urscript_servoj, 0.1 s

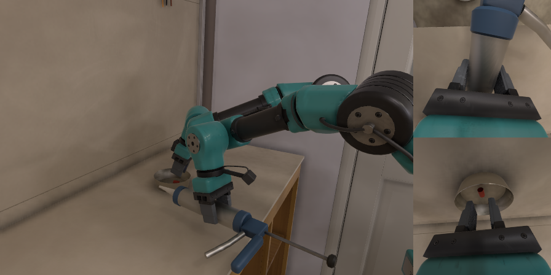R joints -3 55 62 -30 47 22, 859 -278 62, 34 -3 -94, 8 100 0, 27. L joints -28 58 69 -17 79 12, 673 -30 70, -23 11 -97, 43 90 0, 49. Camera 551 641 480, 22 -93 -30, -97 -24 4
servoj([-0.0566, 0.9613, 1.0738, -0.5241, 0.8266, 0.3848]) # right
rq_move(183) # right
servoj([-0.4867, 1.0170, 1.2005, -0.2894, 1.3724, 0.2088]) # left
rq_move(122) # left

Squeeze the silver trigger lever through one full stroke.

servoj([-0.0659, 0.8869, 1.1550, -0.5207, 0.8421, 0.4066]) # right
rq_move(169) # right
servoj([-0.4827, 1.0531, 1.1150, -0.2480, 1.4080, 0.3969]) # left
rq_move(148) # left
